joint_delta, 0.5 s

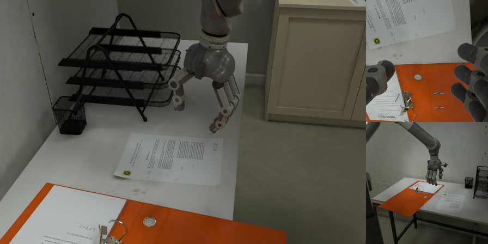R joints 70 38 -32 100 22 53 105, 41 -585 236, 9 -10 -99, -49 86 -14, 79, tips 0 -55 176, 30 47 178, 0 47 178, -30 47 178. Torso joints 825. Camera 526 38 752, -47 -68 -57, -82 58 -1

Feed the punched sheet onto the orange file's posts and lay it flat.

R601593582369521504353488t500508500i500499500m500499500r500499500
